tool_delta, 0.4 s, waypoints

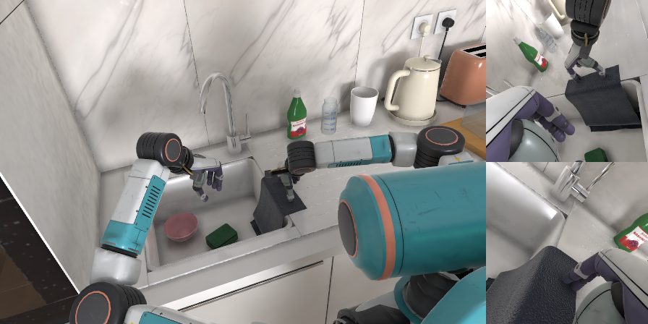R 72 722 805, -1 100 -1, -15 1 99, 75, tips 15 2 122, 24 92 122, 6 93 123, -9 32 78, -18 32 70. L -133 584 661, 0 100 0, -60 0 -80, 33, tips 15 -24 122, 21 -71 123, 5 -71 122, -13 -72 119, -27 -74 108. Camera 1653, -5 60 80, 100 9 0

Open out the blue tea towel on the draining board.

R476503504501500500499t500500500i500500500m500500501r501500500l501500500 L500500500500500500499t500499499i500499499l500500500
